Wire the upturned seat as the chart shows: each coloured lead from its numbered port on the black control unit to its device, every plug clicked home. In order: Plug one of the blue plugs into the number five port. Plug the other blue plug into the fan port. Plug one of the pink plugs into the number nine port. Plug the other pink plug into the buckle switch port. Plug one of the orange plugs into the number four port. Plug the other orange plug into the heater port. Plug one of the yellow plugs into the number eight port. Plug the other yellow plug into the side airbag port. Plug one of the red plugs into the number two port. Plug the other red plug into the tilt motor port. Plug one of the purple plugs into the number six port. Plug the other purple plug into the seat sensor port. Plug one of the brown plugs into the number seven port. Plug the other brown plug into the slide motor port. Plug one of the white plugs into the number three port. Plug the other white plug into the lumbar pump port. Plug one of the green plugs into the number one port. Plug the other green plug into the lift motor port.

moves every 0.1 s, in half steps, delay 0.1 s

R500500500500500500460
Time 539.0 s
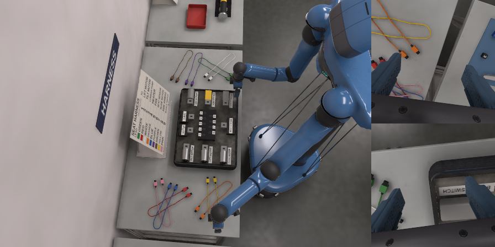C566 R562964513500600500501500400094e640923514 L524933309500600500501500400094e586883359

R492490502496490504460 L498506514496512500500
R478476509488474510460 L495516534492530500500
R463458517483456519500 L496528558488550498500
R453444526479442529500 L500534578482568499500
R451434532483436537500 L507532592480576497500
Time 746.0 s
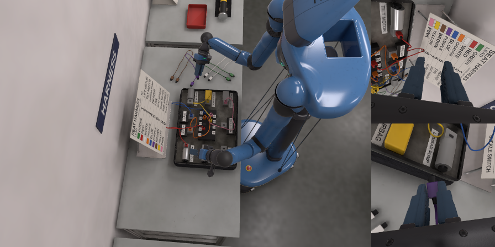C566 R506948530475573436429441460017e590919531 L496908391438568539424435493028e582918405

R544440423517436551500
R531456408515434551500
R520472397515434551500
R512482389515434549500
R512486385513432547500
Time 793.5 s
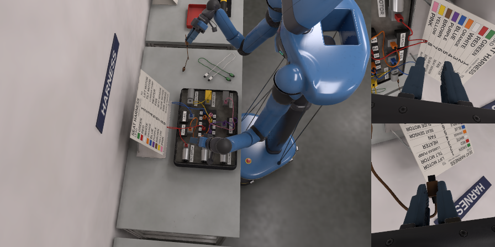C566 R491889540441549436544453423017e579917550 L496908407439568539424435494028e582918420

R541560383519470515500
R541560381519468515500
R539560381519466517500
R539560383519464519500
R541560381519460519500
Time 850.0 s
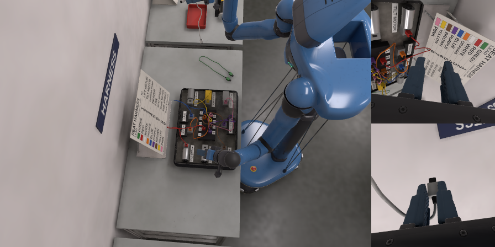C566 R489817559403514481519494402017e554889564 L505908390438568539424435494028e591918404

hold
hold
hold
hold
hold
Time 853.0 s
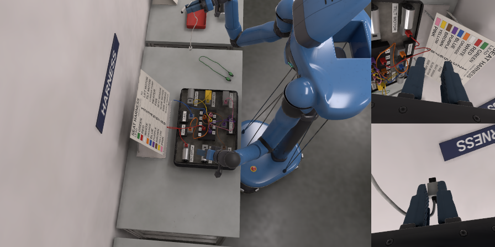C566 R489843559407529478516479404017e567903555 L505908390438568539424435494028e591918404

R505652486490494467500
R508648467500490470500
R512632435511480475500
R520614407517470483500
R525594384523462491500
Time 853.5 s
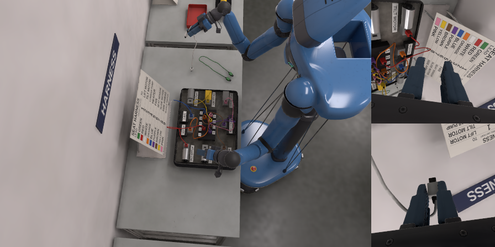C566 R491880551419551470518472406017e580913543 L505908391438568539424435494028e591918404

R528578372528456494500
R530572368530452498500
R530570368530448500500
R528570368528444500500
R528570368528442500500
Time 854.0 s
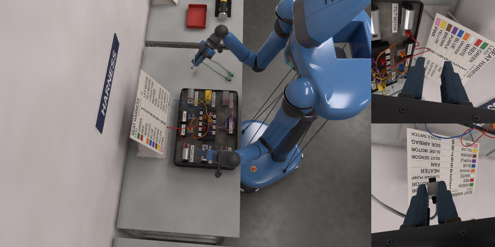C566 R499905513441566454560498420017e594918527 L505908390438568539424435494028e591918404

R528570368526440500500
R528570368524440501500
R528572370520442501500
R528574374518444497500
R525584388517452491500
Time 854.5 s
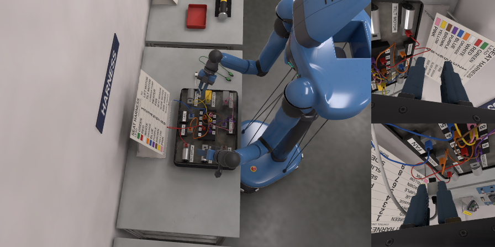C566 R506924480467577446591511460017e594918522 L505908390438568539424435494028e591918404

R520592407515462485500
R512584437511476483500
R506564466507488484500
R501534486503496490500
hold
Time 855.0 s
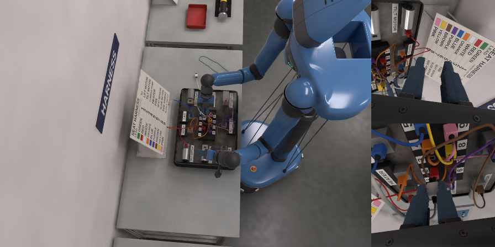C566 R512947457496586450600500492017e586916515 L505908390438568539424435494028e591918404

hold
R500498500500500500500
hold
hold
R498520500502500500500
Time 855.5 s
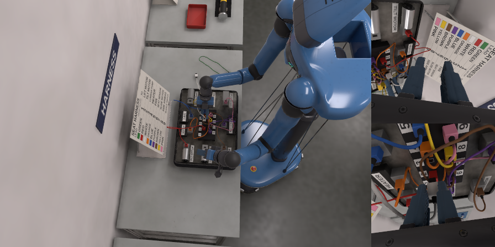C566 R511948457496587450600500492017e586916515 L505908390438568539424435494028e591918404

R498540500504500500500
R500544502
R500536502
R500524500500500500500
R500514500
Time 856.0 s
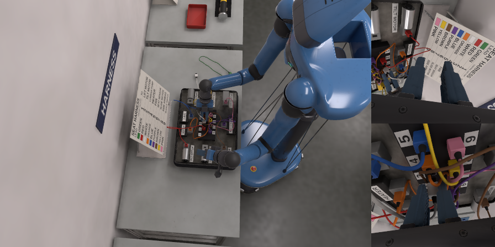C566 R511957457496587451600500492017e587916515 L505908390438568539424435494028e591918404

R500510500
hold
hold
hold
hold
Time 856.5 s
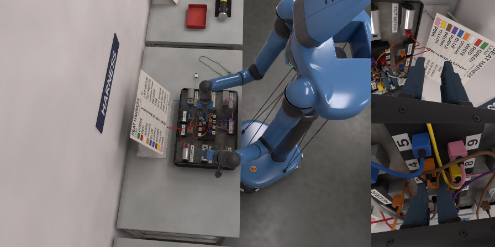C566 R511958457496587451600500492017e587916515 L505908390438568539424435494028e591918404

R500502502
hold
hold
hold
R498500494
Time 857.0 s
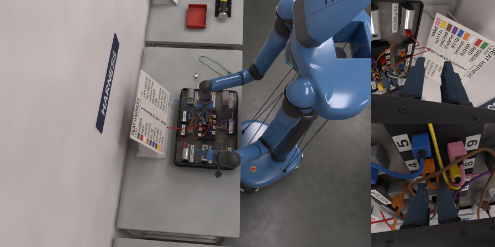C566 R511958457496587451600500492017e587916515 L505908390438568539424435494028e591918404

R497500488
R497502488
R500502494
R502500506
R503500516
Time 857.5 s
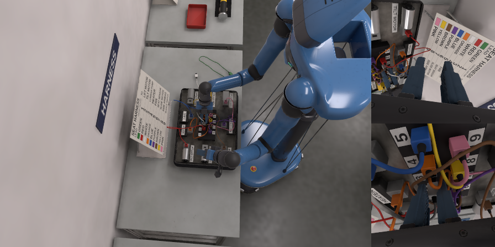C566 R511959455496587452600500492017e587916514 L505908390438568539424435494028e591918404

R501500518
R501498516
R500498506
R498500496
R498500494
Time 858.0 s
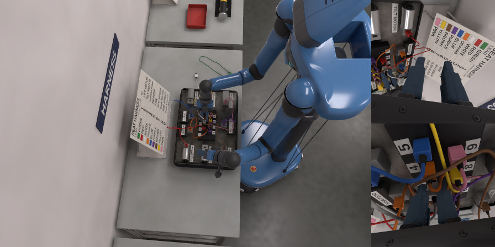C566 R511958458496587451600500492017e587917515 L505908390438568539424435494028e591918404

hold
hold
R500504500
R502510502
R502514502
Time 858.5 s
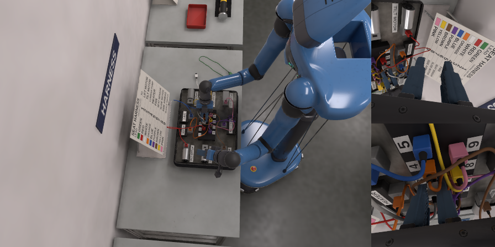C566 R511959457496587451600500492017e587916515 L505908390438568539424435494028e591918404

R500520502
R500528500
R500532500
R500532502
hold
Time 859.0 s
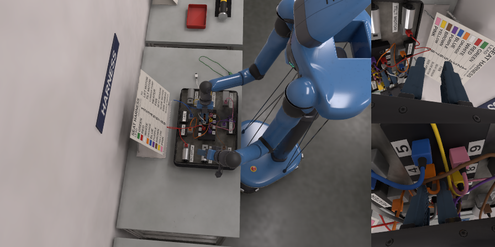C566 R511961457496587450600501492017e588916515 L506907390438568539424435494028e591917404

hold
hold
R500512502
R500504502504500498510
R500502502502500498507
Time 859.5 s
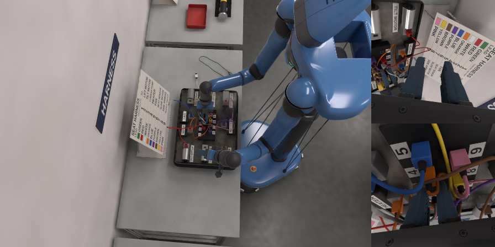C566 R511961457496587451600500492017e588917515 L505908390438568539424435494028e591918404

hold
R502502502
R502496504
R503470514500500502500
R502438528498500504500
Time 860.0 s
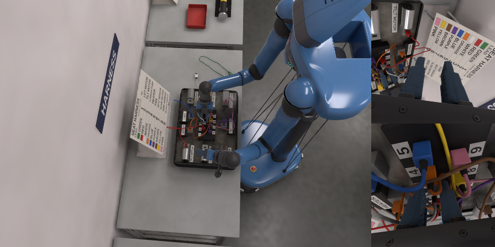C566 R511960458496587451600500492023e588917516 L505907390438568539424435494028e591918404

R503412544498500506500
R501400558500500508512
R497420582511502511500
R488450607525504513500
R483488621535506510500
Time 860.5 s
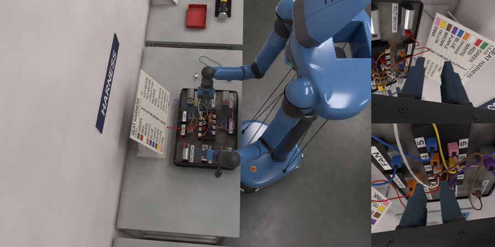C566 R511938475488589456599509491024e589917519 L505907390438568539424435494028e591918404

R478518630543508507500
R478532634548508503500
R478534634550508499500
R478542630552506497500
R479550625554506495500
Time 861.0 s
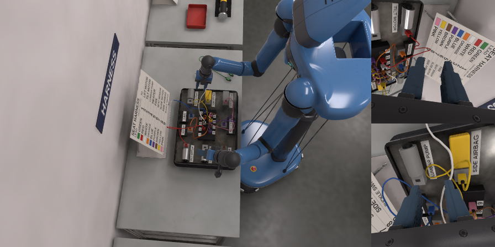C566 R505944511483598496598517490036e588917522 L505908390438568539424435494028e591918404

R481564617551506489500
R482576607547504483500
R484584599541502482500
R485586589535502482500
R492582565525502484500
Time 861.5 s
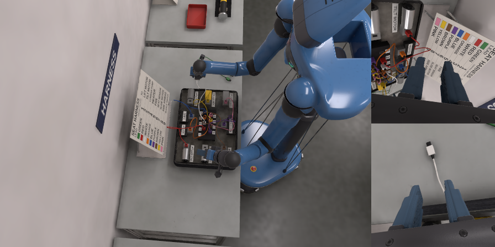C566 R501964541497593538599507492036e581915523 L505908390438568539424435494028e591918404

R496570540515500487500
R497540518
R498512504
R502502500
R502500500502500500500
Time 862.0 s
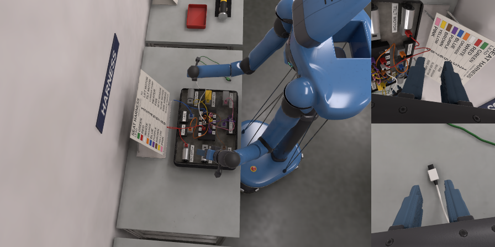C566 R499976548504588546600500492036e576913523 L505908390438568539424435494028e591918404

hold
R500500500
R500504502502498500496
R501520512514492499500
R501536524528484498500
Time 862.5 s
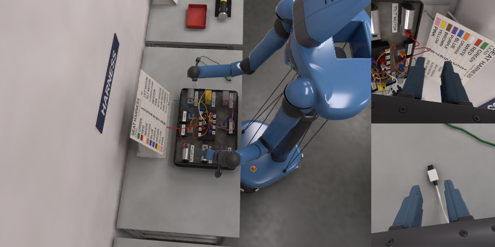C566 R499977549504587549600500493036e576913523 L505908390438568539424435494028e591918404

R502542528536480498500
R502542528534482498500
R501536520520488499500
R501530512
R500522506
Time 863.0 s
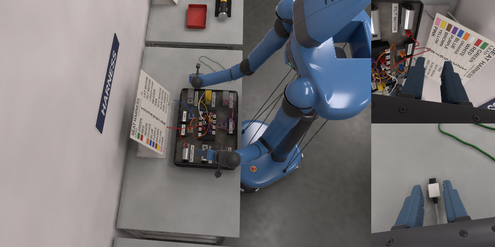C566 R500988555497572569600497507032e574912521 L505908390438568539424435494028e591918404

R500514502500500502468
R500506500
hold
hold
hold
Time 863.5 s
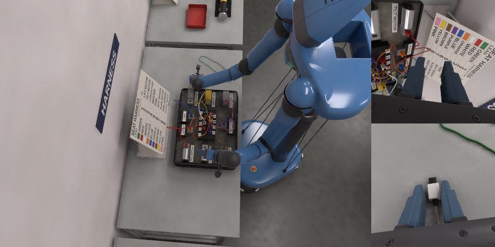C566 R500990556496572569600499507017e573912521 L505908390438568539424435494028e591918404

hold
R500496500
R500472498500504502500
R500444494500508508500
R499426480500526526500
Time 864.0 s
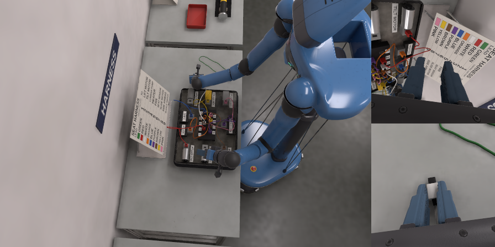C566 R500986555497572569600500505017e576913521 L505908390438568539424435494028e591918404

R496420466499546544500
R493426456497554552500
R493436454497554556500
R493444454497554556500
R493448456495554556500
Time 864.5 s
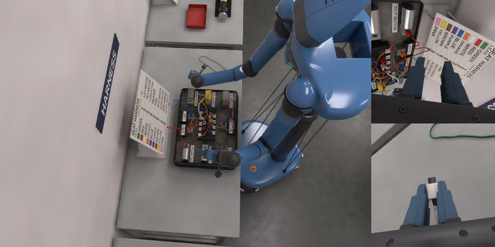C566 R498967545494572569583542463017e580914518 L505908390438568539424435494028e591918404

R492450460493554558500
R494454462493552558500
R494456462493550558500
R494456464491550559500
R494458464488550559500
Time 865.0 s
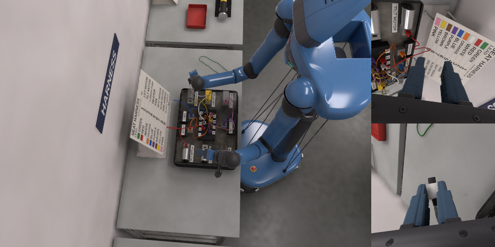C566 R496953534489571569522570432017e580914515 L505908390438568539424435494028e591918404

R494462462488548559500
R494464460486548559500
R493464458484550559500
R493466456481550557500
R493470452479548557500
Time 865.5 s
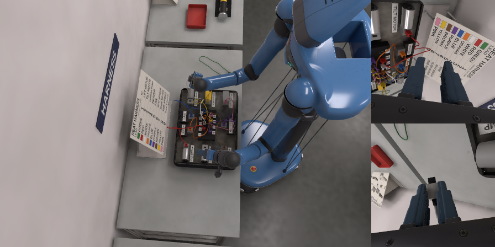C566 R495943523480572567451552430017e580914512 L505908390438568539424435494028e591918404

R491472448477548557500
R491474446475550556500
R493478442471550552500
R490482438471552550500
R488492429471554546500
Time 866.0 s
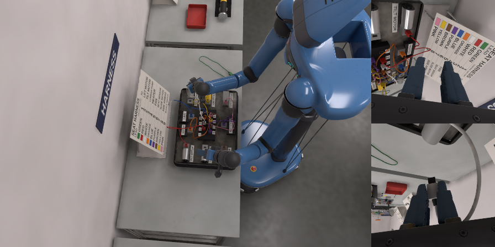C566 R492936508472574561409499459017e577912507 L505908390438568539424435494028e591918404

R490510426472556536500
R493538446483550511500
R496560472495542484500
R499558488504530472500
R500538496508514467500
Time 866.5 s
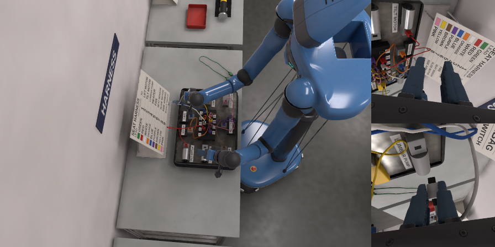C566 R490945494491579561401485505017e563901497 L505908390438568539424435494028e591918404

R502520500504502474500
hold
R504500500500500498500
hold
hold
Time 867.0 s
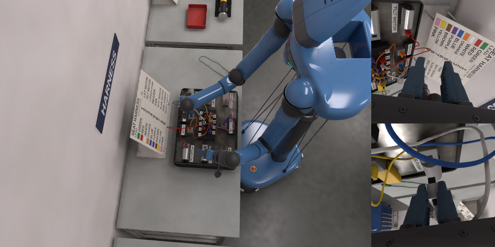C566 R490949494505577564400500508017e557897495 L505908390438568539424435494028e591918404

hold
R498522500504498502500
R496542500506496502500
R498544500504498502500
R500536498
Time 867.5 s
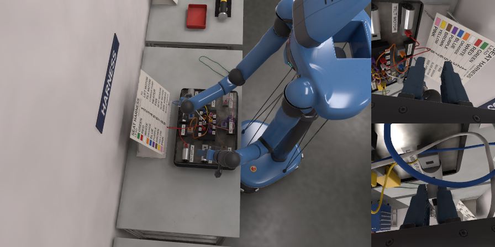C566 R490955494504575566400499507017e556895493 L505908390438568539424435494028e591918404

R502524500
R502514500
hold
hold
R500500500
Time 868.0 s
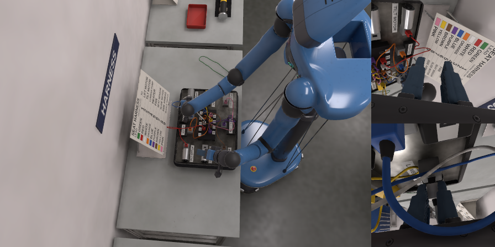C566 R490960494503575566400498507017e555894493 L505908390438568539424435494028e591918404

hold
hold
R500502500
R500508500
R500510500
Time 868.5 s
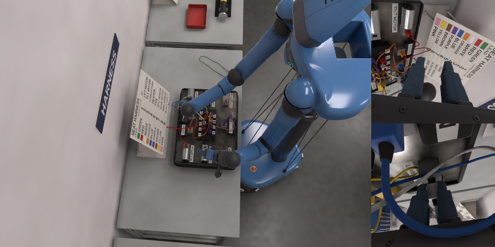C566 R490960494503575567400498507017e555894492 L505907390438568539424435494028e591918404

R500512500
hold
hold
hold
hold
R500508500
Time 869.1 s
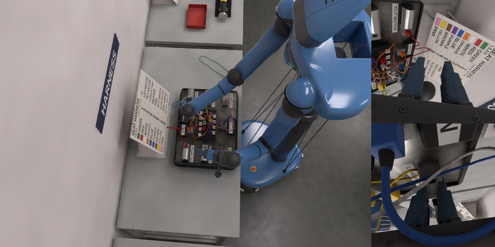C566 R490961494503574567400498507017e554893492 L505908390438568539424435494028e591918404

R500512500
R500522500
R500528500
R500526500
hold
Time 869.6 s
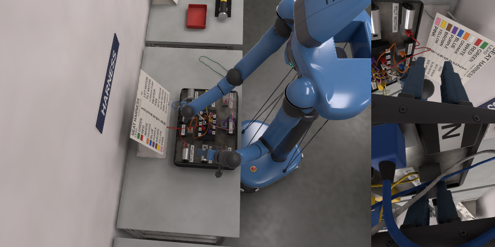C566 R490963494503573568400498507017e552890491 L506907390438568539424435494028e591917404

hold
R500512502
R500504502494500498510
R500502500496500498507
R500502500
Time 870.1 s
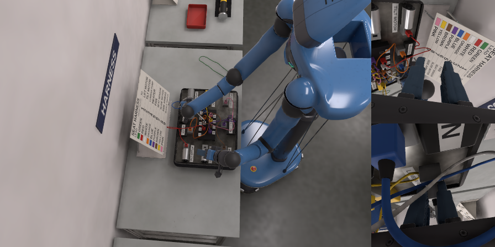C566 R490963494504574567400499507021e553892491 L505908390438568539424435494028e591918404

hold
R500496500498500504500
R500486492495500514500
R499476482492500527500
R498458472488500537500
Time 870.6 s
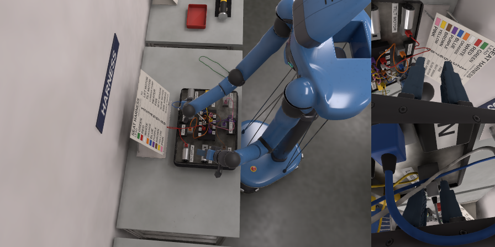C566 R490960492496577564401489507024e560898494 L505908390438568539424435494028e591918404

R498442462485500545500
R501426456481496543530
R507410451474490530500
R521418477471482512500
R542458532471468492500
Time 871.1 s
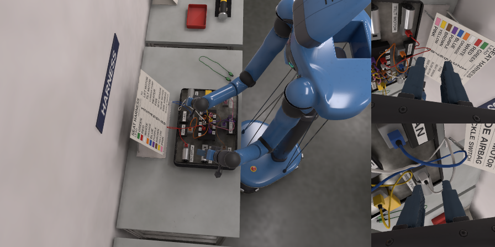C566 R492940481468584544408461506044e575909500 L505908390438568539424435494028e591918404

R557496577475456479500
R560514595475446477500
R560522599475438481500
R560524597477430485500
R562524592481428489500
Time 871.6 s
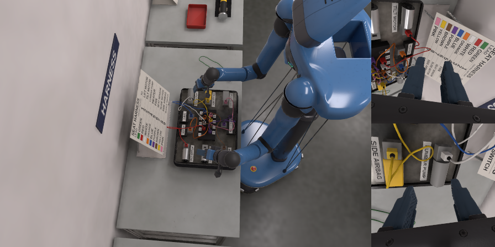C566 R508943506471595504411474463054e596919521 L505907391438568539424435494028e591918404

R560526591484430495500
R557532589486434497500
R555544589488438497500
R547554577489448489500
R531558550488466471500
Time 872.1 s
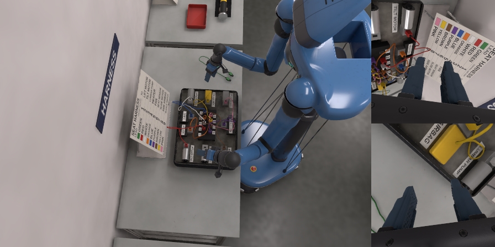C566 R523953529482595475445469423054e608920525 L505907390438568539424435494028e591918404

R515548523492482464500
R504524508497494478500
hold
hold
hold
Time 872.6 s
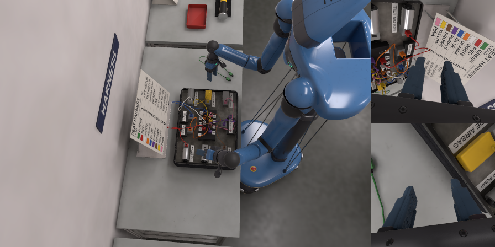C566 R525959532500595470446475420054e600919527 L505908390438568539424435494028e591918404

hold
hold
B496497492
B490491476
B483484459
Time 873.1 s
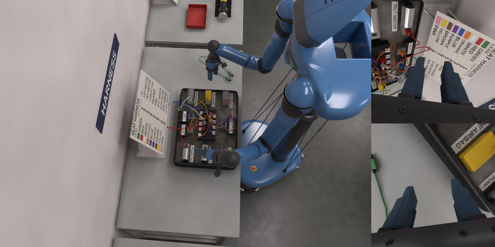C566 R529959537499596471443476421054e604919530 L503908395440568542424435496028e591918407

B478480448
B477480446
B481483454
B487488469
B495495487
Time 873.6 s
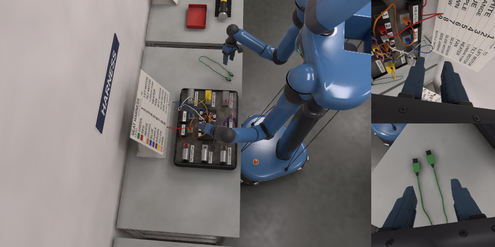C566 R555959564493595470431474433054e626919542 L506906430447568550425435510028e592918424

hold
hold
hold
hold
hold
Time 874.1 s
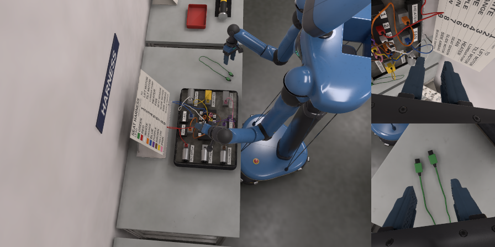C566 R553959562494596471430475433054e626919542 L503908427448568551424435510028e592918423

hold
hold
hold
hold
R497536497499494502483
